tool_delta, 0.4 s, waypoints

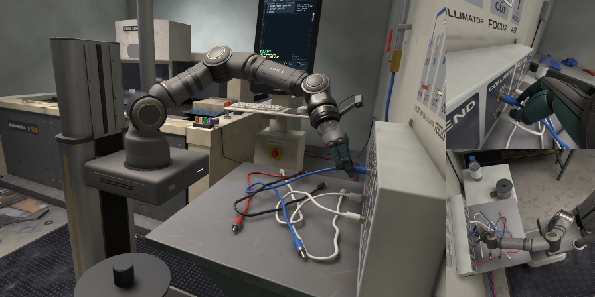R 267 207 563, 41 86 -29, -45 -8 -89, 6, tips 13 26 104, 13 53 105, 6 36 62. Base. Camera 318, 1 28 96, 100 -3 0

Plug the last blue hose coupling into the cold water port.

R491516462500500501499t500500500i500501500m500500499 B500500500
